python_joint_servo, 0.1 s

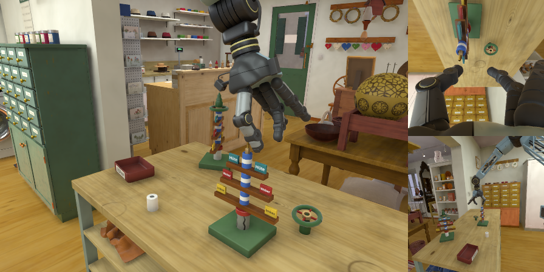R joints 67 39 25 97 -49 46 10, 485 -623 249, -10 -34 -93, 92 -40 5, 54, tips 0 -41 176, 30 123 159, 0 36 178, -30 124 158. Torso joints 633. Camera -91 -700 431, 89 34 -31, 37 -93 1
arm.servo_j([1.175, 0.675, 0.438, 1.688, -0.849, 0.810, 0.166])
arm.gripper.move(0.054)
arm.move_thumb(0.000, -0.041, 0.176)
arm.move_index(0.030, 0.123, 0.159)
arm.move_middle(0.000, 0.036, 0.178)
arm.move_ring(-0.030, 0.124, 0.158)
torso.move(0.633)

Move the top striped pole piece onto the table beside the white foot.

arm.servo_j([1.075, 0.618, 0.355, 1.826, -1.011, 0.769, 0.380])
arm.gripper.move(0.037)
arm.move_thumb(0.000, -0.029, 0.176)
arm.move_index(0.030, 0.125, 0.157)
arm.move_middle(0.000, 0.030, 0.178)
arm.move_ring(-0.030, 0.125, 0.157)
